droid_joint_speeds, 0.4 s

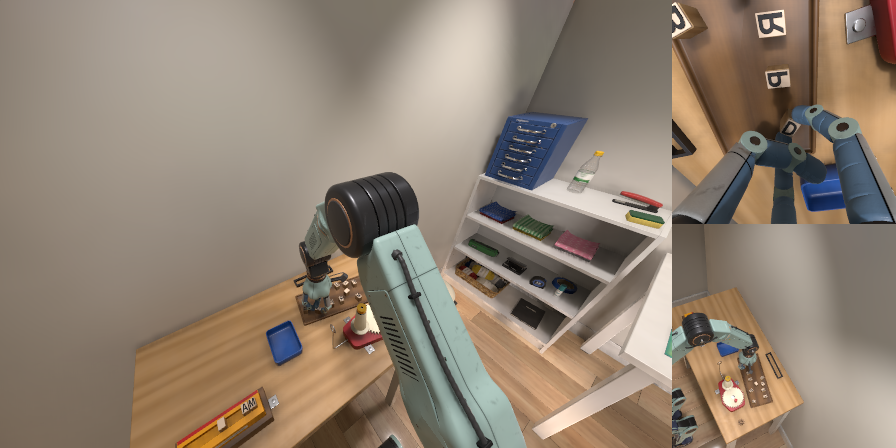R joints 6 32 102 2 36 -140, 475 -54 32, 0 0 -100, -67 74 0, 28, tips 0 28 103, 16 8 149, -17 9 149. Torso joints 241. Base. Camera 47 161 707, 68 -46 -57, -56 -83 0

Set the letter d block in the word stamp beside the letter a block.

[-0.01, -0.11, 0.01, 0.00, 0.10, 0.03, 0.91, 0.000, 0.000, -0.003, -0.003, -0.001, 0.000, 0.000, 0.000, 0.000, 0.000, 0.000, 0.000, 0.000]
